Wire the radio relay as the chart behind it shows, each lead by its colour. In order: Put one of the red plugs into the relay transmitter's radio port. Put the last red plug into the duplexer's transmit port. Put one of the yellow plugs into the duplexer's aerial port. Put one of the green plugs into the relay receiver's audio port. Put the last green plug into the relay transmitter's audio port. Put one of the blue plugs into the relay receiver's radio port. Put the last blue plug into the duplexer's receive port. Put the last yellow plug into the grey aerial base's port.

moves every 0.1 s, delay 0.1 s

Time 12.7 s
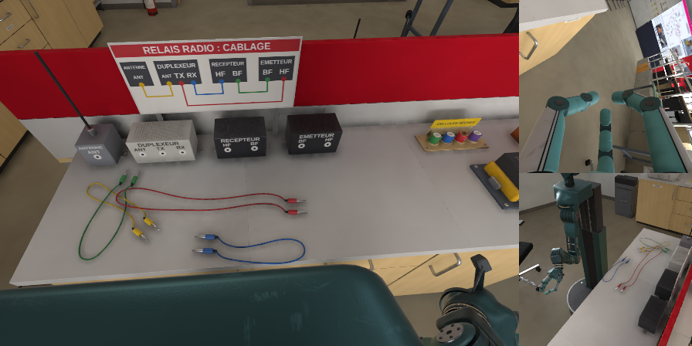C552 R613630274590544495517455412024t500480652i517510652m483510652e525646244 E586552

R486504556501499503500
R484504554
R481504552500500502500
R477504551500500503500
R474504550501499503500
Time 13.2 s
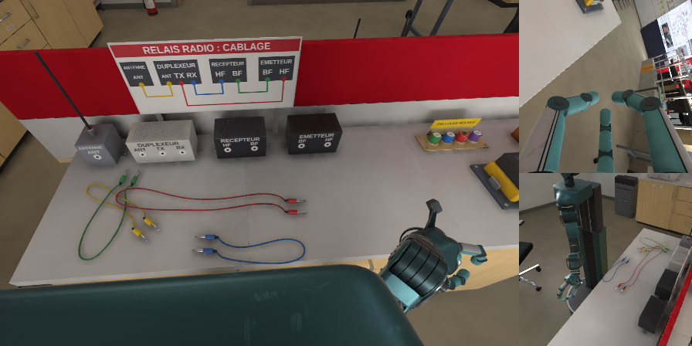C552 R605633303588547495519456412024t500480652i517510652m483510652e527644257 E586552

R471505548501499503500
R467506545500499503500
R463505542500499502500
R460505539500499502500
R457505535501500503500
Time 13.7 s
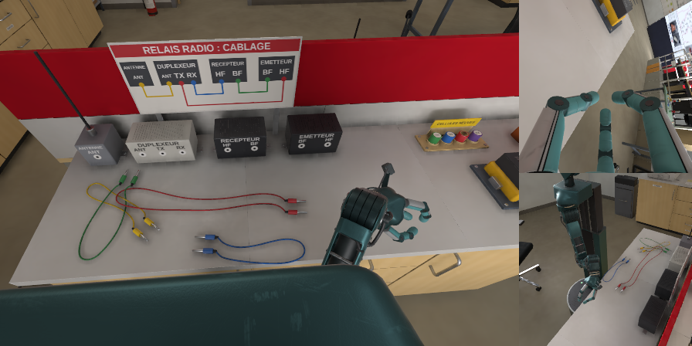C552 R587636328586551495521457412024t500480652i517510652m483510652e522640269 E586552

R455504531501500503500
R452504527500499503500
R450505524500499503500
R448505520
R447505517500500502500
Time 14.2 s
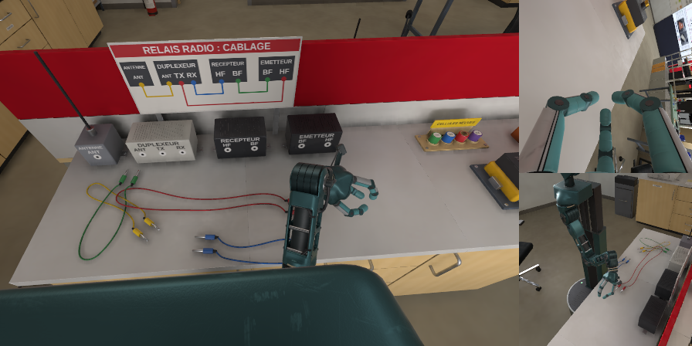C552 R562638343583556496524458412024t500480652i517510652m483510652e513637277 E586552

R446504515500500503500
R445504514500500503500
R446505513501500503500
R446505513501500503500
R446505514500500503500
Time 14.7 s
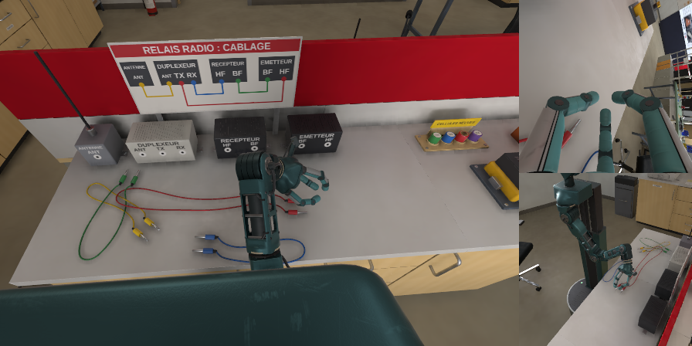C552 R533641351581559496525460412024t500480652i517510652m483510652e500633283 E586552

R448506513500499503500
R454508512
R463509510500500502500
R481509507500500502500
R499509503
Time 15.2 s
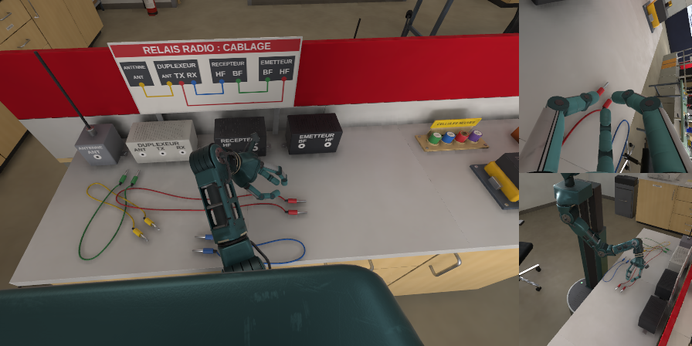C552 R509645357578562496527461412024t500480652i517510652m483510652e491628288 E586552

R505507500
hold
hold
hold
hold
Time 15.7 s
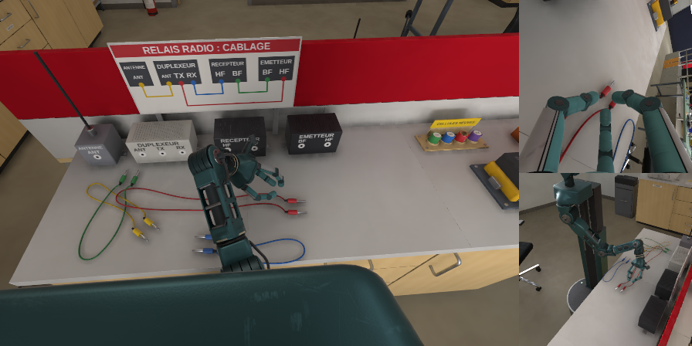C552 R509647358578562497528461412024t500480652i517510652m483510652e491629287 E586552

hold
R507503497500500498500t500502500i498499500m502499500
R514508493500500496500t500503499i497498499m503498499
R519513491500500494500t500502500i499499500m501499500
R519515491500500494500t500502499i497498499m503498499
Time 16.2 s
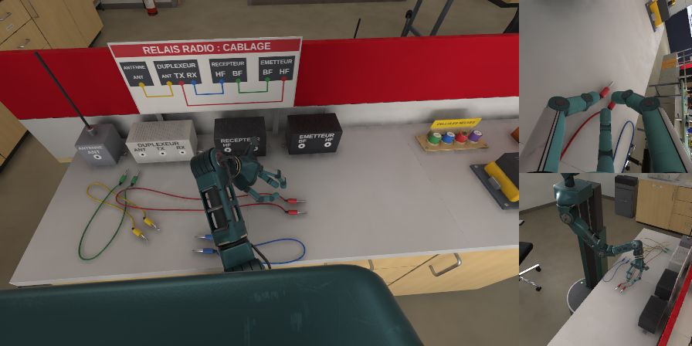C552 R513649356580560497526460412020t500482652i516509652m484509652e494632283 E586552

R513515494500500495500t500504499i495497498m505497498
R507514498500500497500t500501500i499499500m501499500
R503512500t500503499i496498498m504498498
R501510500t500498502i503502502m497502502
R501507500t500498501
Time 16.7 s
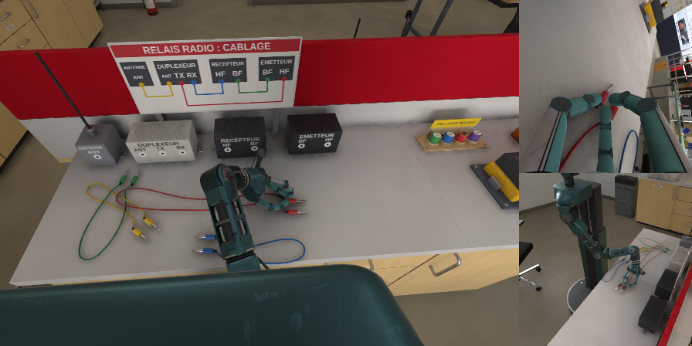C552 R519656354584554496523458412012t500485651i512507651m488507651e495634280 E586552

R500504500t500500501i501501502m499501502
R500503499t500505500i497498500m502499501
R500504499m503498501
Rt500504501i495497500m503498501
R501503501t500502499i497498499m503499499
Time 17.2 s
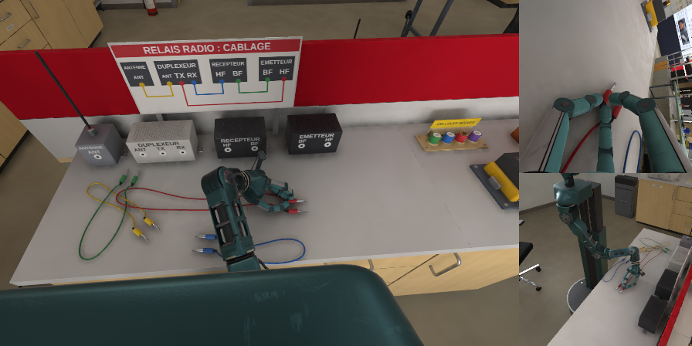C552 R518658354584555496523458412009t500487652i512507652m489506653e496634280 E586552

Rt500505497i493496497m507496496
Rt500506497i493496497m508496496
hold
Ri497498499
R501498501
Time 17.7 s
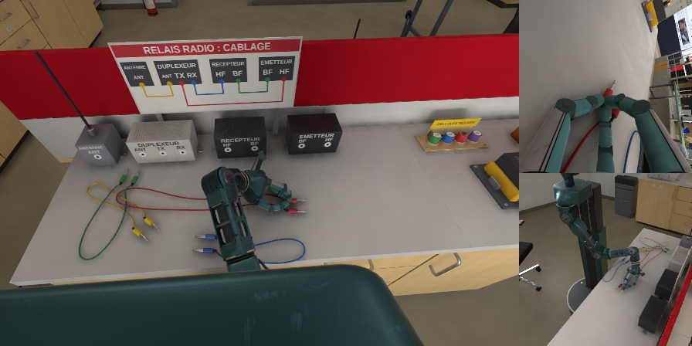C552 R518658354584555496523458412003t500489652i506503651m490506652e496634280 E586552

R501493501
R501484501
R502477501t500504499i500500499m505497498
R504477504
R506482507
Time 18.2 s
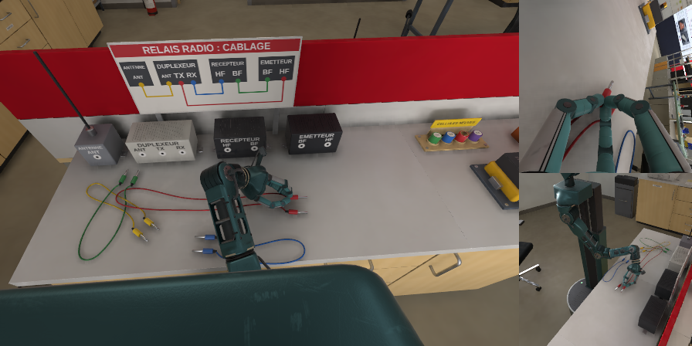C552 R519651354584555497524458412003t500489653i506503650m490506653e495633282 E586552

R504489506
hold
hold
R500500500
R500499500500499499500
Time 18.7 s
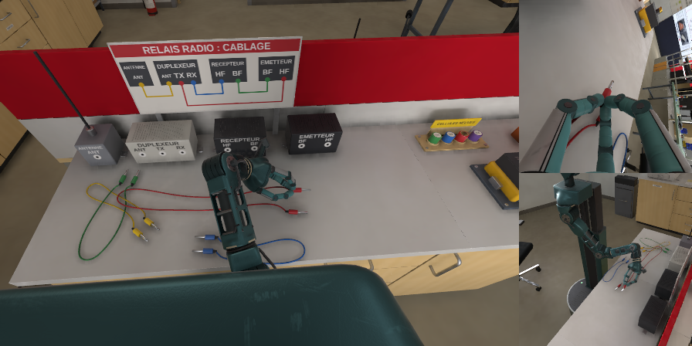C552 R520647356584555496523458412003t500489653i506503650m490506653e495632284 E586552

R502496501500496499500
R506494502500491500500
R515495505501484499500
R523497508501477499500
R528499510501474499500
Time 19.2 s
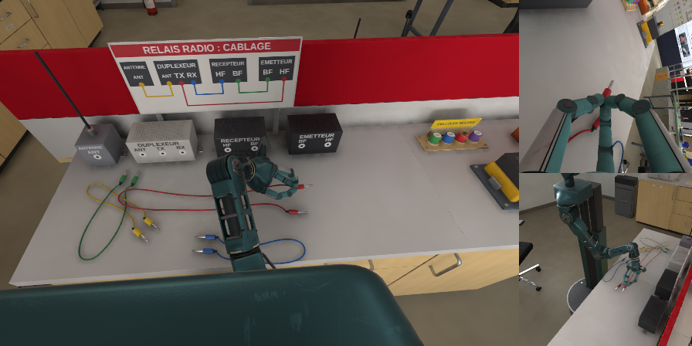C552 R525645358584553512538458417003t500489653i506503650m490506653e500636278 E586552

R530500511501473498500
R529501512502473498500
R528501512502474498500
R527501511501475498500
R527501511501476499500
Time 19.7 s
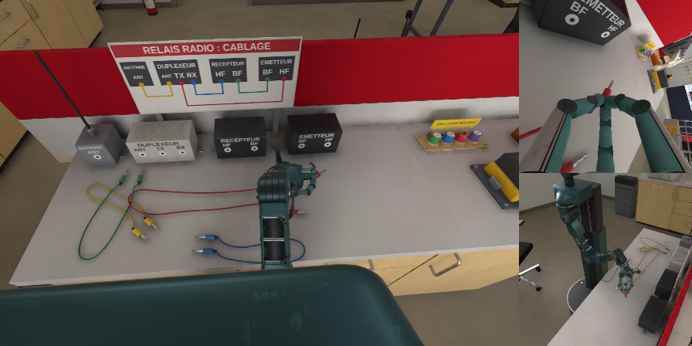C552 R539645366570550551571458444003t500488653i506503650m490506653e512642268 E586552

R526502511501476499500
R526502512501476499500
R526502513501475498500
R526502514501475498500
R525502516502475499500
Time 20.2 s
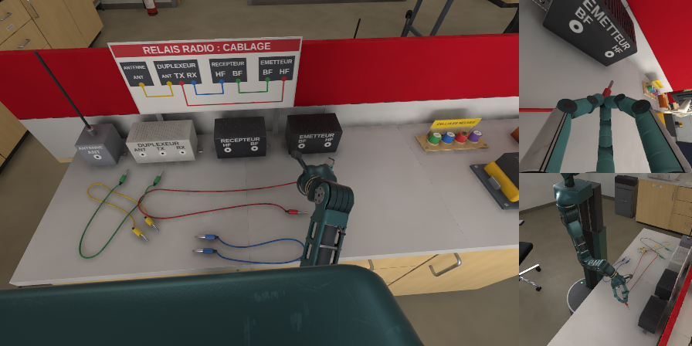C552 R553646373542548577588457479003t500488653i506503650m490506653e525640270 E586552

R523502518502475499500
R516503519501477499500
R508504519501480499500
R503503515501486499500
R500502509500492499500
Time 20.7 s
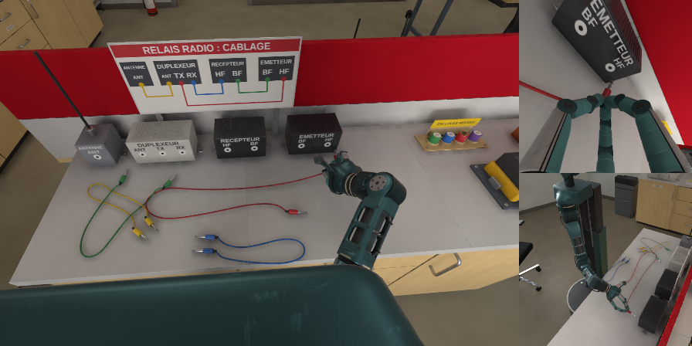C552 R561648382508545589589456514003t500488653i506503650m490506653e538630280 E586552

R499500504500496499500
hold
hold
hold
hold
R497500501499500500500
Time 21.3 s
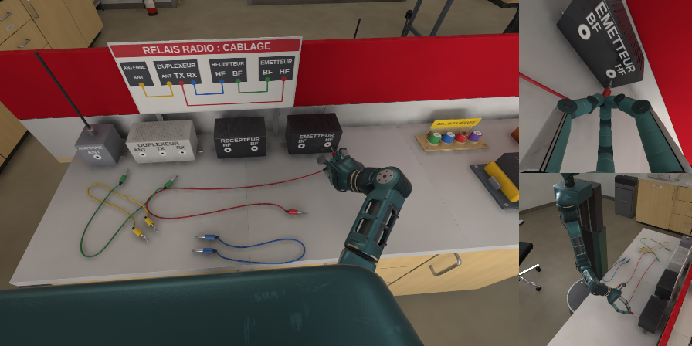C552 R560648384504545589587455519003t500488653i506503650m490506653e539629282 E586552

R494500502
R493500504499499500500
R494500505498499500500
R497500506
R499500506
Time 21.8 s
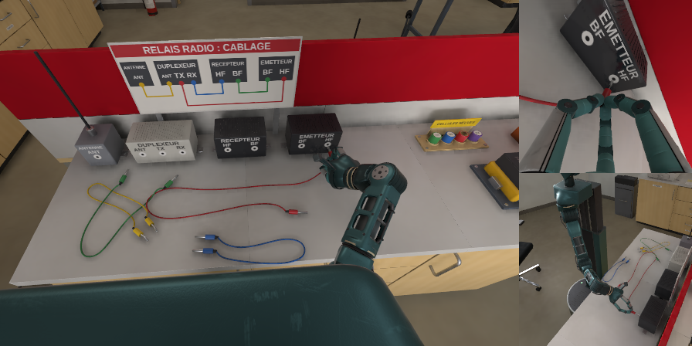C552 R558648386503547588587455521003t500488653i506503650m490506653e539628284 E586552

R500500506
R499499506
R499499506
R500500504
R500500502
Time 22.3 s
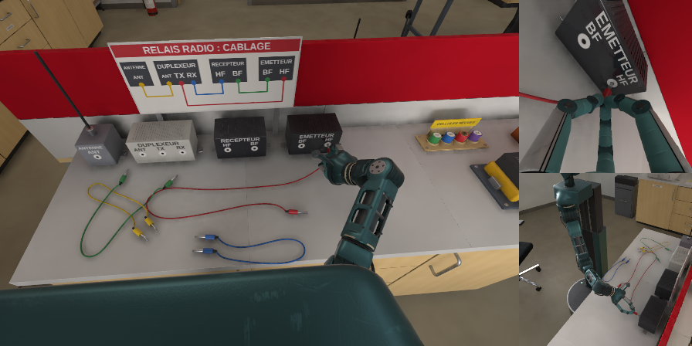C552 R557648389503547588587455521003t500488653i506503650m490506653e539626286 E586552

hold
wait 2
R500500503
R500500506
R499499508
R499499510
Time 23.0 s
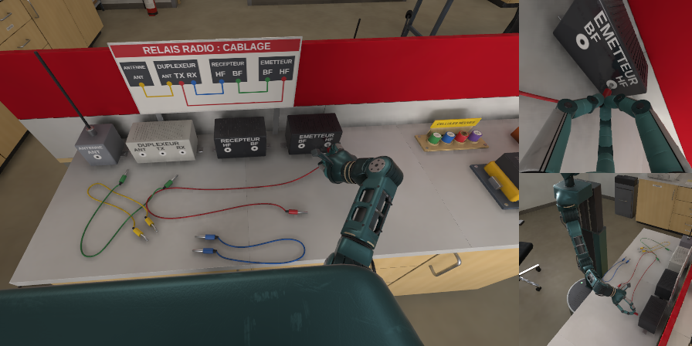C552 R557648391503548588587456521003t500489653i506503650m490506653e539625288 E586552

R499499513
R499500512
R499499513t500505498i498499500m506496497
R499499515m507496496
R499499516t500505498i497499499
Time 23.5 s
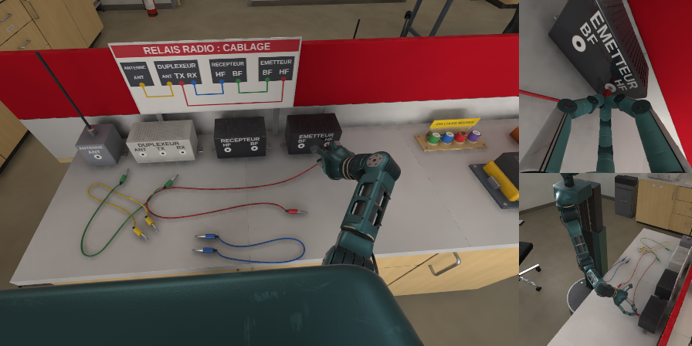C552 R557648395503548588587456521002t500489652i506503650m490506653e540622292 E586552

R499500513
R499499509
hold
hold
R500500503
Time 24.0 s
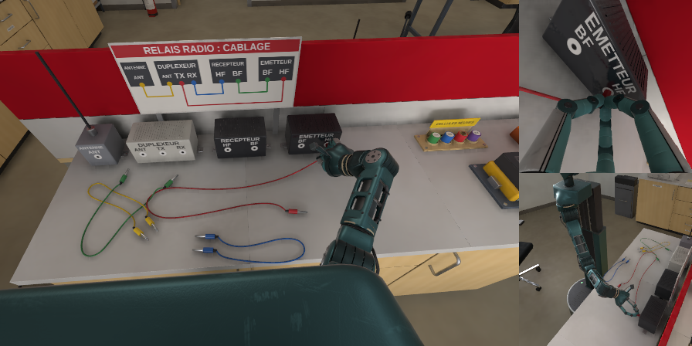C552 R557648397503548588587456521002t500490652i505503650m490506653e540621293 E586552

R500499498
R500499498t500502498i501501500m504498497
R500498499t500496499i508504501m497502499
R500496499t500491500i512507502m493504500
R499495498t500497501i506504503m497502501
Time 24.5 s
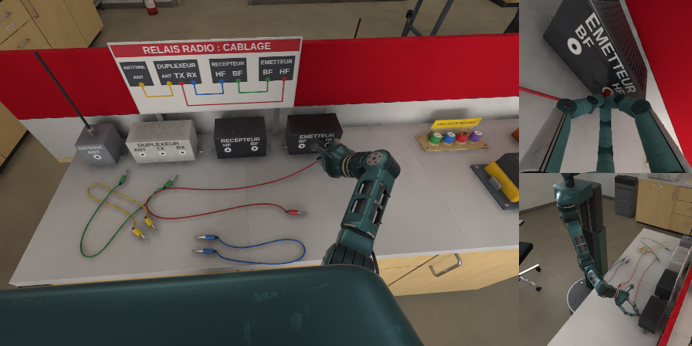C552 R557648395503547588587455521006t500488651i508505650m489506652e540622290 E586552

R500494497t500494501i507504502m494503501
R501493495499499500500
R501491491497497500500
R502490487495495500500
R502491484493494500500
